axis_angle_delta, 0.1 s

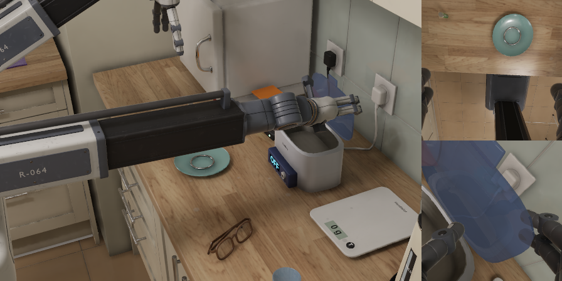R 922 -69 194, 82 39 -43, 58 -60 56, 60, tips 0 -39 145, 12 39 146, -12 38 146. L 603 204 342, 0 0 -100, 0 -100 0, 126, tips 0 75 145, 12 -74 147, -12 -74 147. Camera 242 -1069 903, 28 79 -55, 93 -36 -5

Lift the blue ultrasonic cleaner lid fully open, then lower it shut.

right position: -2.8 0.8 0.1; rotation: -0.94 0.07 0.33 9.1; gripper: 6.0; thumb: 0.0 0.0 0.0; index: 0.0 -0.1 0.0; middle: 0.0 0.0 0.0
left position: 0.0 0.0 0.0; rotation: -0.09 -1.00 0.04 0.1
